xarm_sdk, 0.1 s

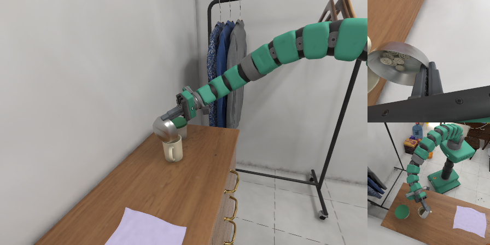R 645 534 202, -5 96 -27, -34 24 91, 2. Camera 31 692 484, 84 -32 -44, -39 -92 -8
arm.set_servo_cartesian([644.6, 533.9, 202.1, 106.7, 18.5, -171.8])
arm.set_gripper_position(19)

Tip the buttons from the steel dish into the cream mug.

arm.set_servo_cartesian([652.1, 525.4, 199.5, 101.0, 14.4, -173.8])
arm.set_gripper_position(0)
